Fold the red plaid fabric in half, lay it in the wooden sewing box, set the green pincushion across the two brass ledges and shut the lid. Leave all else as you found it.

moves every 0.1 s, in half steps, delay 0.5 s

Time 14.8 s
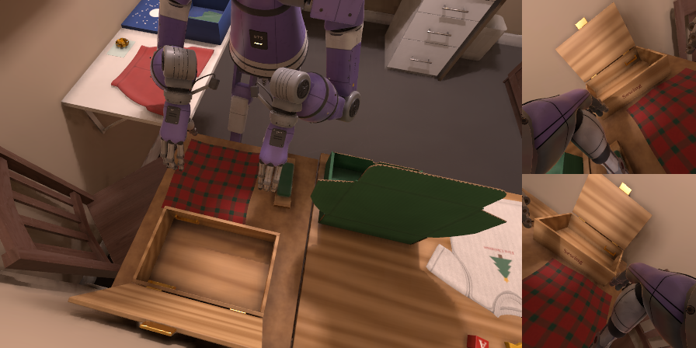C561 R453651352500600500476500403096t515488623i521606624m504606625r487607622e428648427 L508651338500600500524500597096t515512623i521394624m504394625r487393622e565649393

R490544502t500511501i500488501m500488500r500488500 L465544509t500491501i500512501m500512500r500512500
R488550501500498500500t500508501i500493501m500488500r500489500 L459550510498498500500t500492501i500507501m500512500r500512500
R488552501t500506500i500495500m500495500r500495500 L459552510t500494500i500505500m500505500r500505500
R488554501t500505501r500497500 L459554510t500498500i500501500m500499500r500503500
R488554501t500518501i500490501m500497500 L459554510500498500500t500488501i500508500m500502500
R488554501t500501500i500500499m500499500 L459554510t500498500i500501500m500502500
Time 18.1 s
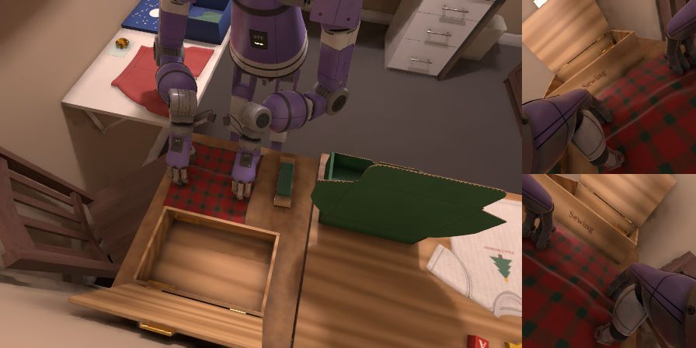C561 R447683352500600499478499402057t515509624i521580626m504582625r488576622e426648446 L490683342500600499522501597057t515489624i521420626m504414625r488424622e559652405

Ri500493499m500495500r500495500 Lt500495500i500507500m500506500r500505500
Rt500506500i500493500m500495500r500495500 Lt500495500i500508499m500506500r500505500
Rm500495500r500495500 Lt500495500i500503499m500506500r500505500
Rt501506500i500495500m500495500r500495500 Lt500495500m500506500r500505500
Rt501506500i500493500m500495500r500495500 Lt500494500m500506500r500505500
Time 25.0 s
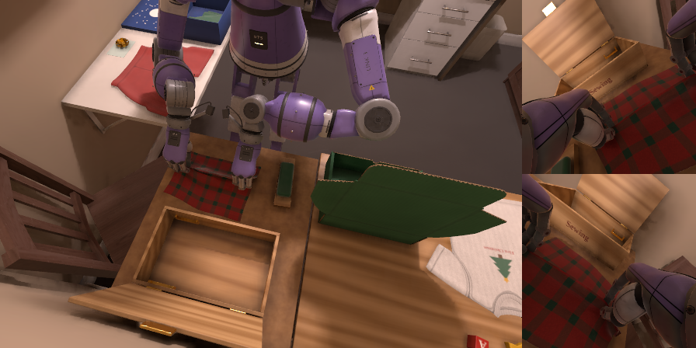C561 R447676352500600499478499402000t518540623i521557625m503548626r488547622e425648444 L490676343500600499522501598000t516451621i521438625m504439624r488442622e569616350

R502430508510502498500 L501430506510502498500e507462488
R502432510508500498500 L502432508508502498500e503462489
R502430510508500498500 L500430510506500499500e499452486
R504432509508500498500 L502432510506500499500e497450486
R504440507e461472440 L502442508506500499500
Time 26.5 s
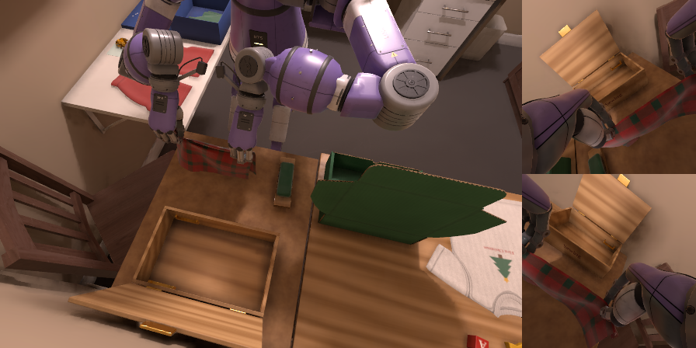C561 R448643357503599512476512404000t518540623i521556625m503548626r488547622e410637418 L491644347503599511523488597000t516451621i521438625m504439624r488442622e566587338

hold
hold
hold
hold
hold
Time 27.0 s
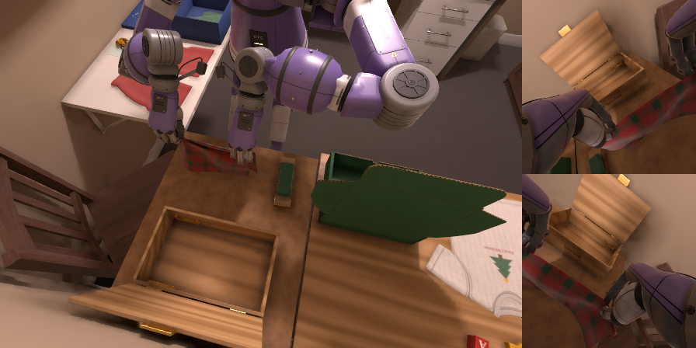C561 R448643357503599512476512404000t518540623i521556625m503548626r488547622e410637418 L491644347503599511523488597000t516451621i521438625m504439624r488442622e566587338

hold
hold
hold
hold
hold
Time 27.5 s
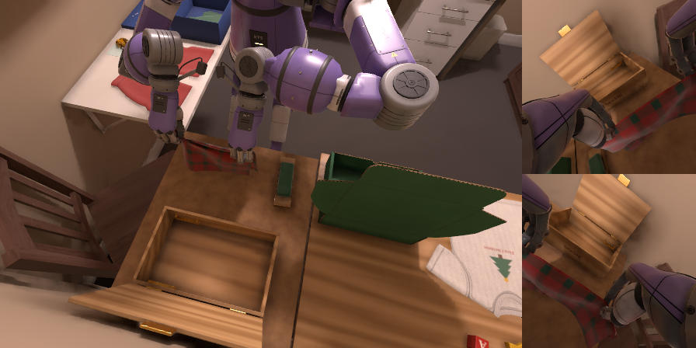C561 R448644357503599512476512404000t518540623i521556625m503548626r488547622e410637418 L491644347503599511523488597000t516451621i521438625m504439624r488442622e566587338

hold
hold
hold
hold
hold
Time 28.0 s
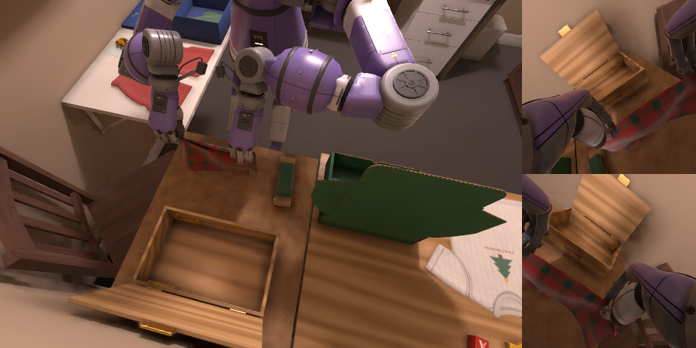C561 R448644357503599512476512404000t518540623i521556625m503548626r488547622e410637418 L491644347503599511523488597000t516451621i521438625m504439624r488442622e566587338

R499516496496500501500 L501516494497500503500
R498532490493500504500 L499532486493500504500
R496540484491500504500 L496538476490500502500
R495536481490500502500 L492536469490500502500
R493538479490500500500 L493538471490500502500
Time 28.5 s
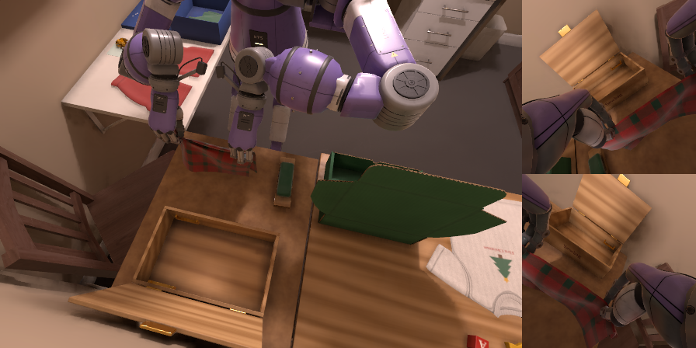C561 R448644357503599512476512404000t518540623i521556625m503548626r488547622e410637418 L491644347503599511523488597000t516451621i521438625m504439624r488442622e566587338

R495540481490500502500 L495538481490500502500
R497540486492500502500 L499540496492500502500
R498538490494500501500 L502538510494500501500e495522505
R497538488494500501500 L503538512494500501500e495520505
R496538483492500502500 L500538502494500501500e497522505
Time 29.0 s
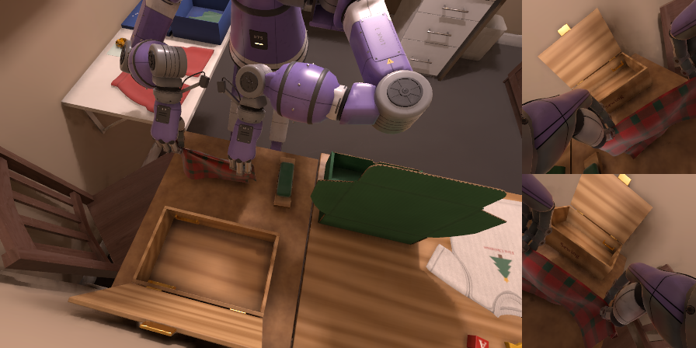C561 R447652353501600505476505403000t518540623i521556625m503548626r488547622e409638424 L490652341501600505523495597000t516451621i521438625m504439624r488442622e567591339

R493534473490500500500 L498536484492500502500e497518505
R493530465490500500500 L494530466490500502500
R495528462488500503500 L492528459488500503500
R493530463488500503500 L492530459488500503500
R493532465488500503500 L492532461489500505500
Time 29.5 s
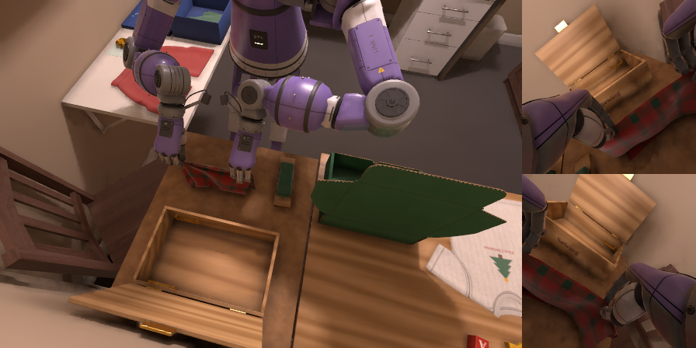C561 R446662349499600499476499403000t518540623i521556625m503548626r488547622e409639430 L489662341500600498524502597000t516451621i521438625m504439624r488442622e566597341

R493534465488500503500 L493534463489500505500
R494536466488500503500 L493534463488500503500e490512502
R494534468488500503500 L493534465490500502500
R495534470490500502500 L494534466490500502500
R496530474492500502500 L496532474490500502500
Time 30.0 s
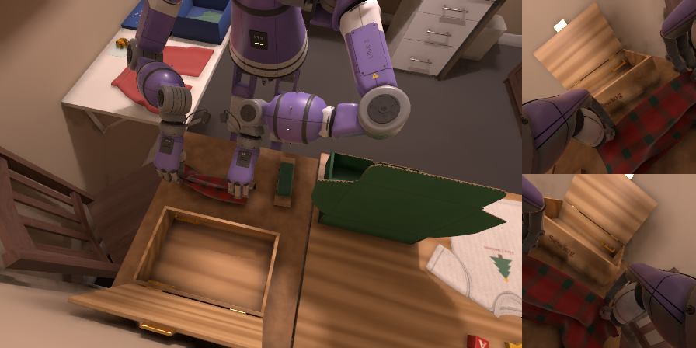C561 R444671339497599490476489403000t518540623i521557625m503548626r488547622e411641431 L488671331497599489524511597000t516451621i521438625m504439624r488442622e565602342

R497516486494500501500 L497516486
R499506496
L500500498
hold
hold
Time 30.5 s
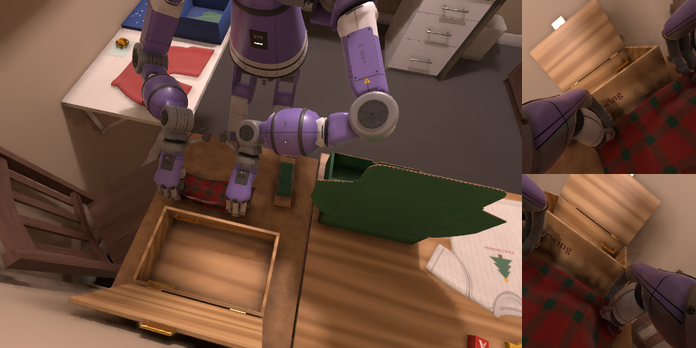C561 R443680330495598481477480405000t518540623i521556625m503548626r488547622e415643430 L486680321495598480523521595000t516451621i521438625m504439624r488442622e562606343

Le514522513
Le526548531
Le529560542
Le524560548
L500500500e521560551
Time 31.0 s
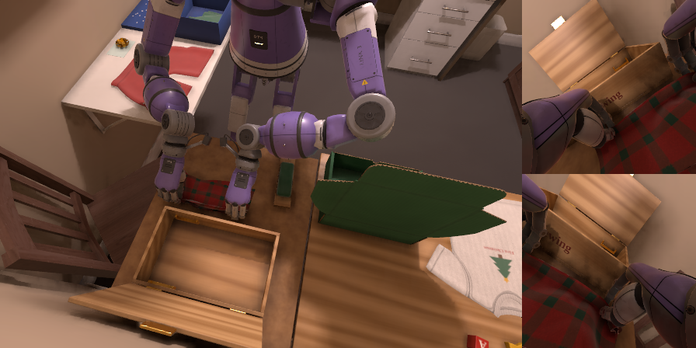C561 R443681329494598479477478405000t518540623i521556625m503548626r488547622e416643430 L485682320495597478523523595000t516451621i521438625m504439624r488442622e562608344

Le515560554
Le509558555
Le504556559
Le498554560
Le492550562
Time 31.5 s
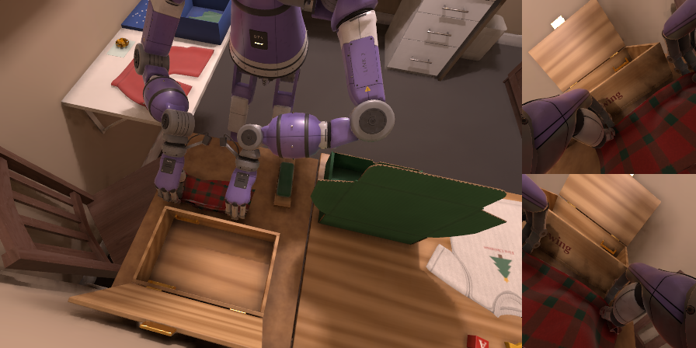C561 R442681329494598479477478405000t518540623i521556625m503548626r488547622e416643430 L485681320495598479523522595000t516451621i521438625m504439624r488442622e567619352

L500500500e487550567
Le480548571
Le474544570
Le471538567
hold
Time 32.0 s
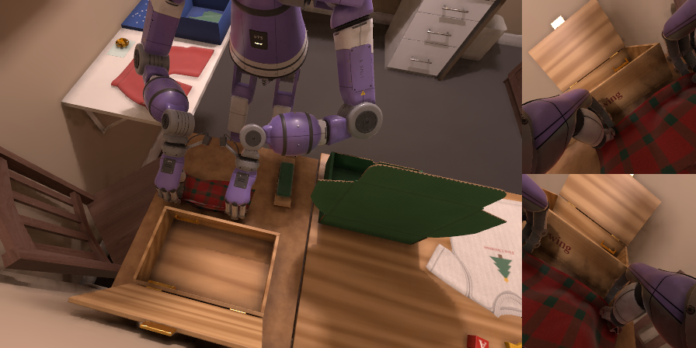C561 R442681329494598479477478405000t518540623i521556625m503548626r488547622e416643430 L485681320495598479523522595000t516451621i521438625m504439624r488442622e569634367

Le492508516
hold
L500502500
hold
R502494500 L502492500
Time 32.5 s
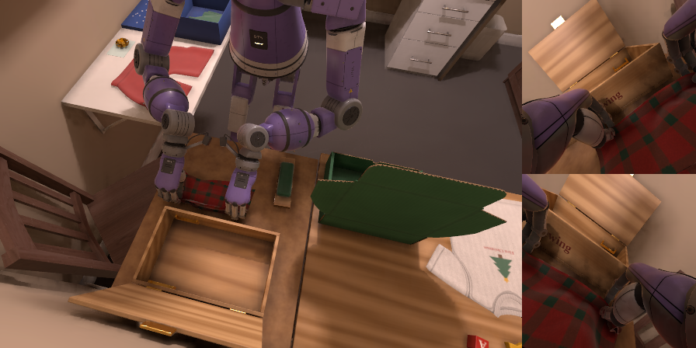C561 R442681329494598479477478405000t518540623i521556625m503548626r488547622e416643430 L485681320494598479523522595000t516451621i521438625m504439624r488442622e563646385

R504474501 L504474501
R509450504500500498500e489494488 L509452502
R514426507e487490481 L515428501502500500500
R520412505502500500500 L516410500
R521406501502500500500 L518404498
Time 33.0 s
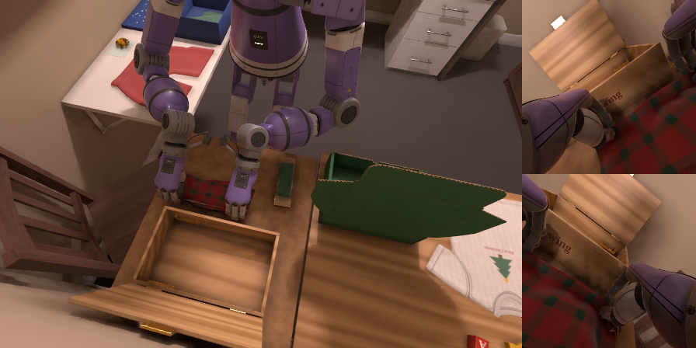C561 R443681329494598479477478405000t518540623i521556625m503548626r488547622e416643430 L486681320495597478523522595000t516451621i521438625m504439624r488442622e562647387

R521402495500500498500 L521402493501500498500e498482459
R524400490499500496500 L523400486499500496500e494476450
R525396484499500496500 L524396482497500497500e489472447
R525396477497500497500 L523396478497500497500e486468444
R523398470497500497500 L523400470497500495500e483462440
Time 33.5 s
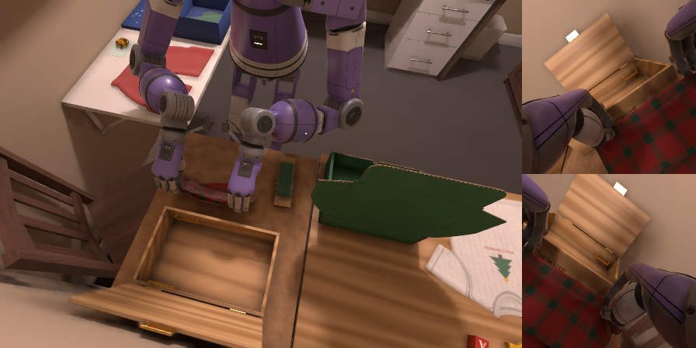C561 R446664330495598479477478405000t518540623i521556625m503548626r488547622e414642426 L489664320494598479523522595000t516451621i521438625m504439624r488442622e564645383

R520412454497500497500 L520412456497500495500e481458441
R513426435497500495500 L513424437499500494500
R504454415499500494500 L505454419501500494500
R498482406501500496500 L497484412501500496500
R495518421503500495500 L496518425501498496500
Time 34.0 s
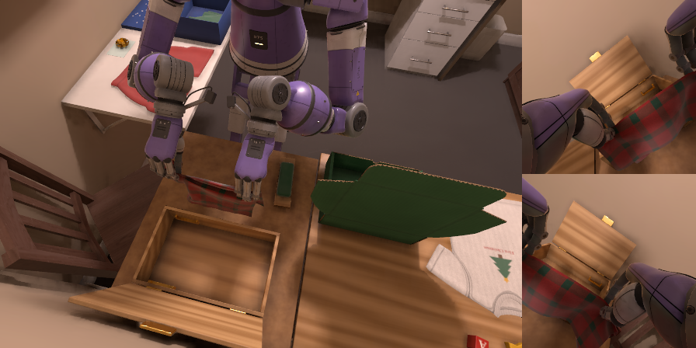C561 R453637326498597477476477406000t518540623i521556625m503548626r488547622e418639409 L495637316497597477524523594000t516451621i521438625m504439624r488442622e562639371

R497544445 L498544449501498498500
R498562474501500498500 L499562478504500499500
R499572496503498497500e494522528 L500570498504500499500
R499574506e493522532 L501572506
R499568504502500500500 L500568502502500500500
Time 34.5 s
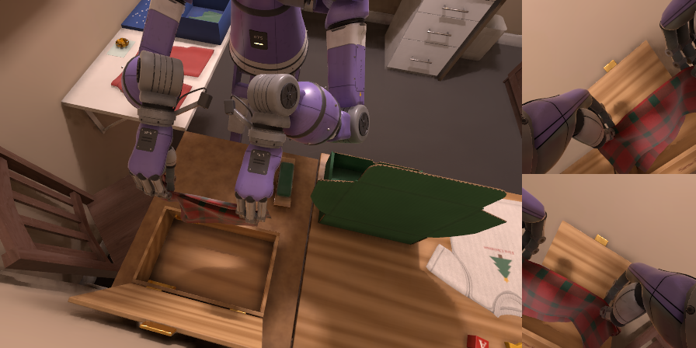C561 R455624306502597477475478406000t518540623i521556625m503548626r488547622e425630389 L497624297502597477525522594000t516451621i521438625m504439624r488442622e557628357

R500560498 L497558488
R498550492502500500500 L494548475502500500500
R497542486 L492544469
R497540486 L494540475
R498542490 L498540492
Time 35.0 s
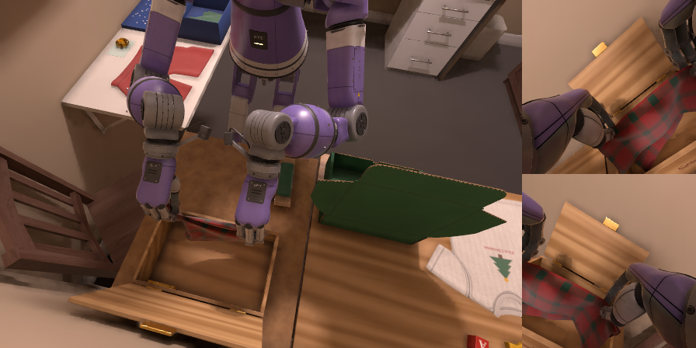C561 R454641301505598480475482405000t518540623i521556625m503548626r488547622e426633392 L497641293504598480524518595000t516451621i521438625m504439624r488442622e558632361

R499540494 L502540508e512510514
R499540494 L503542514
R497538488498500500500 L503538505498500500500
R494536475496500501500 L496536484496500501500
R491532465494500501500 L491530465494500501500
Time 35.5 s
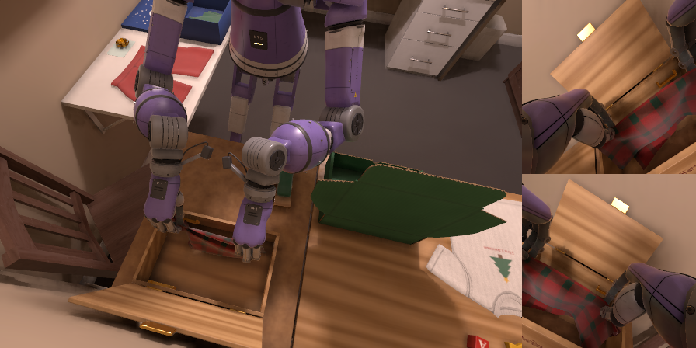C561 R454654299505598481475483405000t518540623i521556625m503548626r488547622e427636395 L496653287504598482524517595000t516451621i521438625m504439624r488442622e557634363

R491530461494500501500 L490532459494500501500
R491530465494502501500 L490532459494500501500
R491532465494502501500 L491534461494502501500
R491536465494500501500 L491534461494502501500
R492536467492500502500 L491534461492500502500
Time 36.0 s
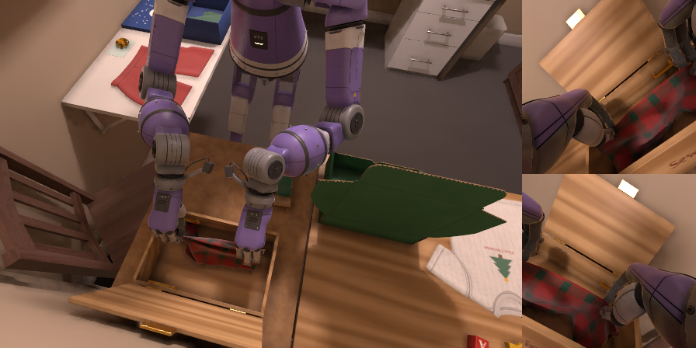C561 R453664294504598480475481405000t518540623i521556625m503548626r488547622e429637397 L496664286504598480524519595000t516451621i521438625m504439624r488442622e558637366

R492536469 L491536465492500502500
R493534471494500501500 L492536469
R494528477494500501500 L494528477496500501500
R497516488 L497514488
hold
